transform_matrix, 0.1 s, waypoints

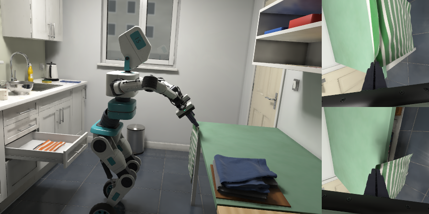R 604 -156 878, 65 17 -74, -76 6 -65, 2. L 597 157 879, 67 -3 -74, -74 -1 -67, 2. Base. Camera 421 -1923 1353, -4 98 -20, 100 6 7
right matrix: 0.070 -0.760 0.646 0.604 -0.983 0.057 0.175 -0.156 -0.170 -0.647 -0.743 0.878; gripper: 0.002
left matrix: -0.013 -0.741 0.672 0.597 -0.999 -0.013 -0.034 0.157 0.034 -0.672 -0.740 0.879; gripper: 0.002
base: 0.000 0.000 0.000

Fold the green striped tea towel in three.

right matrix: 0.070 -0.762 0.644 0.604 -0.983 0.056 0.173 -0.156 -0.168 -0.645 -0.746 0.878; gripper: 0.001
left matrix: -0.013 -0.742 0.671 0.598 -0.999 -0.013 -0.033 0.157 0.034 -0.671 -0.741 0.878; gripper: 0.000
base: 0.012 0.000 0.000
